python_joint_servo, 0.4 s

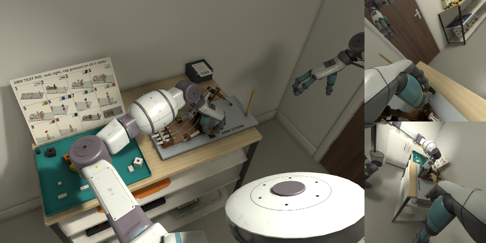R joints -22 127 52 65 149 -82 -83, 804 -449 223, 0 1 -100, 9 100 1, 119, tips 21 -14 152, 30 130 154, 6 130 155. L joints 118 36 -81 93 106 -64 -38, 750 -5 61, 0 -1 -100, 2 100 -1, 11, tips 30 -41 152, 33 -71 152, 7 -75 153. Torso joints 291. Base. Camera -36 240 1015, 66 -9 -75, -10 -99 4
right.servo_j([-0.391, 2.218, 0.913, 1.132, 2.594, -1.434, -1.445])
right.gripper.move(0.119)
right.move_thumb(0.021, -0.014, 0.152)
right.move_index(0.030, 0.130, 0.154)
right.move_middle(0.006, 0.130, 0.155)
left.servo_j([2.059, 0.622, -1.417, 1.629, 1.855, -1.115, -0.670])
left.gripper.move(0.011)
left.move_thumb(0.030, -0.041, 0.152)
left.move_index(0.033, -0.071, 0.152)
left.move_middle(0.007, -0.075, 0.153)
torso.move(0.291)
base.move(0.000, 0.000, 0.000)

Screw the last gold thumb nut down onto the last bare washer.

right.servo_j([-0.393, 2.219, 0.913, 1.130, 2.595, -1.435, -1.447])
left.servo_j([2.060, 0.614, -1.415, 1.619, 1.861, -1.123, -0.684])
left.gripper.move(0.012)
left.move_index(0.033, -0.072, 0.152)
